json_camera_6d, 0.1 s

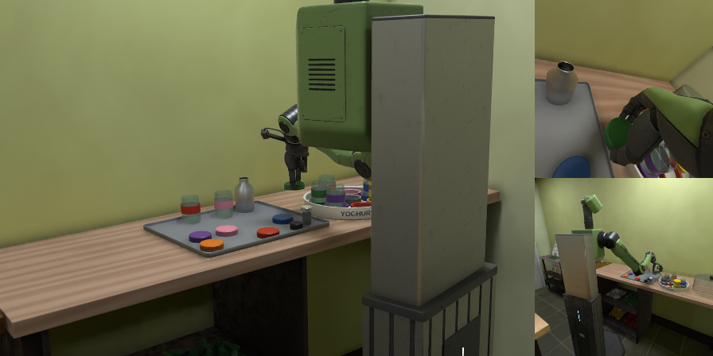R 77 13 1836, 3 98 21, 13 -21 97, 53, tips 15 13 124, 24 81 126, 6 81 125, -10 41 57. Base. Camera 496, -3 -98 -21
{"arm": {"position": [0.077, 0.013, 1.836], "rotation": [-0.991, 0.005, 0.135, 0.131, -0.212, 0.968], "gripper": 0.053, "thumb": [0.015, 0.013, 0.124], "index": [0.024, 0.081, 0.126], "middle": [0.006, 0.081, 0.125], "ring": [-0.010, 0.041, 0.057]}, "base": [0.000, 0.000, 0.000]}

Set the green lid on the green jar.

{"arm": {"position": [0.113, -0.007, 1.865], "rotation": [-0.958, -0.028, 0.285, 0.284, -0.210, 0.936], "gripper": 0.038, "thumb": [0.016, 0.035, 0.121], "index": [0.023, 0.069, 0.124], "middle": [0.006, 0.070, 0.123], "ring": [-0.010, 0.041, 0.057]}, "base": [0.000, 0.000, 0.000]}
